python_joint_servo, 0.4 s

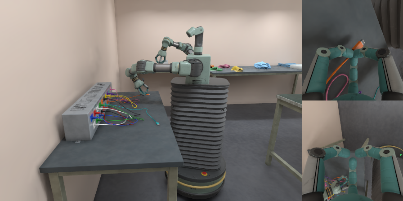R joints 143 72 -116 120 -124 116 24, 423 -412 267, 36 -13 -93, -87 31 -38, 13, tips 0 -14 132, 12 7 132, -13 8 133. L joints 93 5 -110 63 -82 105 -150, 462 -18 35, -52 -12 -85, -83 -19 53, 0, tips 0 7 132, 7 -2 132, -6 -1 133. Torso joints 280. Base. Camera 11 1543 487, 24 -92 -30, -97 -24 -2
right.servo_j([2.502, 1.260, -2.026, 2.088, -2.160, 2.032, 0.427])
right.gripper.move(0.013)
right.move_thumb(0.000, -0.014, 0.132)
right.move_index(0.012, 0.007, 0.132)
right.move_middle(-0.013, 0.008, 0.133)
left.servo_j([1.615, 0.079, -1.925, 1.096, -1.424, 1.830, -2.610])
left.gripper.move(0.000)
left.move_thumb(0.000, 0.007, 0.132)
left.move_index(0.007, -0.002, 0.132)
left.move_middle(-0.006, -0.001, 0.133)
torso.move(0.280)
base.move(0.000, 0.000, 0.000)

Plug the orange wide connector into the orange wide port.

right.move_thumb(0.000, -0.015, 0.132)
right.move_middle(-0.012, 0.008, 0.133)
left.servo_j([1.623, 0.081, -1.924, 1.097, -1.422, 1.840, -2.613])
left.gripper.move(0.019)
left.move_thumb(0.000, -0.010, 0.117)
left.move_index(-0.016, 0.010, 0.108)
left.move_middle(0.019, 0.011, 0.106)
